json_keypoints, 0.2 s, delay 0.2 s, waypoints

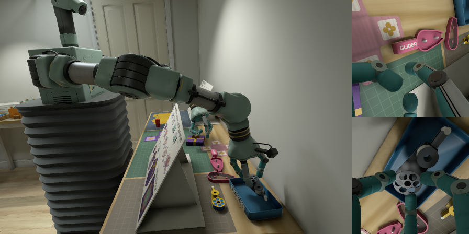R 674 -348 72, 24 2 -97, -96 -12 -24, 34, tips 0 -30 146, 20 12 146, -18 11 146. L 594 -23 87, 23 -60 -77, 27 -72 64, 9, tips 0 0 147, 16 -10 108, -16 -10 108. Base. Camera 458 -858 443, -1 96 -29, 100 -1 -7
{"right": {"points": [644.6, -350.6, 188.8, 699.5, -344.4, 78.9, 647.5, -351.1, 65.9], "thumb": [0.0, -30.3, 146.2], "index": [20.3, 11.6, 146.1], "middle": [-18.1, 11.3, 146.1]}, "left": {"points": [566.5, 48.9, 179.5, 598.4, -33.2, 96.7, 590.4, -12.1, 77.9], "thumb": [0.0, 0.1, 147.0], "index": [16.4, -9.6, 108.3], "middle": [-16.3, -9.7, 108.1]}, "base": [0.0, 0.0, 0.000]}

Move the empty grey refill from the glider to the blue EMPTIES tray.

{"right": {"points": [644.4, -346.1, 175.0, 691.6, -341.6, 63.2, 654.7, -346.2, 54.0], "thumb": [0.0, -23.1, 144.1], "index": [11.8, 6.9, 142.9], "middle": [-9.3, 6.8, 142.7]}, "left": {"points": [566.6, 50.1, 178.8, 598.3, -32.4, 96.3, 590.1, -11.0, 77.1], "thumb": [0.0, -0.7, 146.1], "index": [16.4, -9.8, 108.5], "middle": [-16.1, -9.7, 108.2]}, "base": [0.2, 0.0, 0.000]}
